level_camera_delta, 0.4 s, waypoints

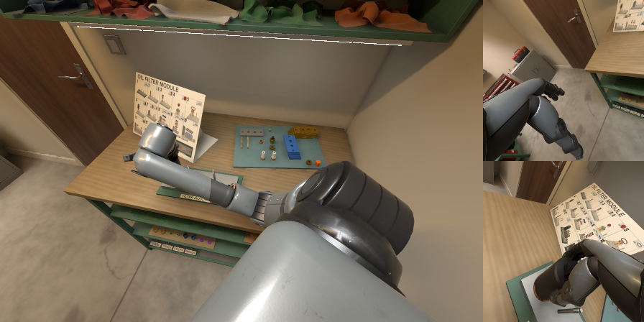R -264 502 442, -1 100 -1, -34 1 94, 58, tips 15 9 124, 27 83 124, 6 84 125, -13 40 60. L -548 368 47, 0 100 0, 74 0 -67, 96, tips 17 13 122, 29 -106 123, 6 -107 125, -18 -107 121. Base. Head -48 48. Camera 623, 0 74 67, 100 0 0

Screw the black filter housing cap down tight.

R498499504501600500485t503528496i499488499m500486497r500501498 L500500500 B500500500
